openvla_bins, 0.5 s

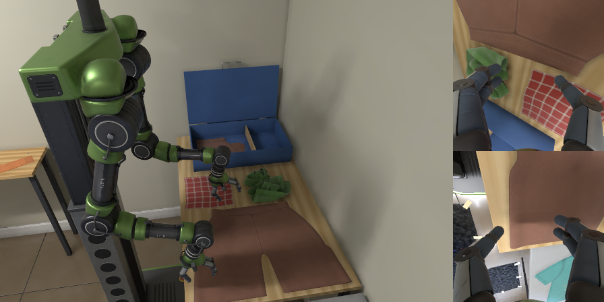R -100 482 1232, 21 76 62, 94 -32 7, 82, tips 0 -50 146, 12 49 147, -12 49 147. L 11 205 1528, 41 67 62, -87 48 6, 87, tips 0 52 146, 12 -52 147, -12 -52 147. Base. Camera 1963, -1 -81 -59

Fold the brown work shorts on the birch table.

127 146 115 125 127 144 134 128 133 128 128 124 128 128 124 128 106 154 134 122 119 155 144 128 123 128 128 134 128 128 134 128 128 128 128
